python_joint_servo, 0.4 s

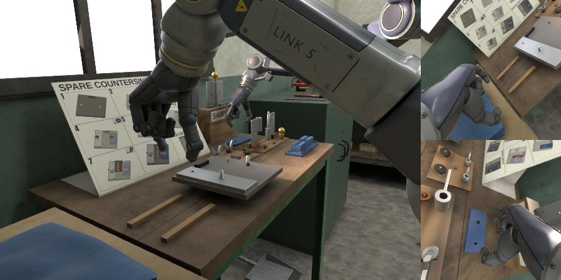R joints 53 63 -61 55 77 -78 -60, 573 -369 69, -5 -9 -99, 62 78 -10, 40, tips 15 9 117, 15 85 118, 6 44 74, -10 40 67, -21 39 60. L joints 76 52 -55 103 67 -91 -20, 452 342 173, 0 0 -100, -88 47 0, 41, tips 15 -9 117, 15 -85 118, 6 -44 74, -10 -40 66, -21 -39 59. Torso joints 591. Base. Camera 241 707 296, 38 -89 -25, -92 -38 -4
right.servo_j([0.918, 1.096, -1.058, 0.963, 1.353, -1.369, -1.046])
right.gripper.move(0.040)
right.move_thumb(0.015, 0.009, 0.117)
right.move_index(0.015, 0.085, 0.118)
right.move_middle(0.006, 0.044, 0.074)
right.move_ring(-0.010, 0.040, 0.067)
right.move_little(-0.021, 0.039, 0.060)
left.servo_j([1.326, 0.907, -0.968, 1.803, 1.177, -1.587, -0.351])
left.gripper.move(0.041)
left.move_thumb(0.015, -0.009, 0.117)
left.move_index(0.015, -0.085, 0.118)
left.move_middle(0.006, -0.044, 0.074)
left.move_ring(-0.010, -0.040, 0.066)
left.move_little(-0.021, -0.039, 0.059)
torso.move(0.591)
base.move(0.000, 0.000, 0.000)

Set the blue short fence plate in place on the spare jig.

right.servo_j([1.055, 0.961, -1.123, 1.297, 1.015, -1.179, -0.307])
right.move_thumb(0.014, 0.008, 0.117)
right.move_index(0.015, 0.085, 0.117)
left.servo_j([1.326, 0.905, -0.969, 1.802, 1.174, -1.586, -0.353])
left.move_index(0.015, -0.084, 0.118)
left.move_little(-0.022, -0.039, 0.059)
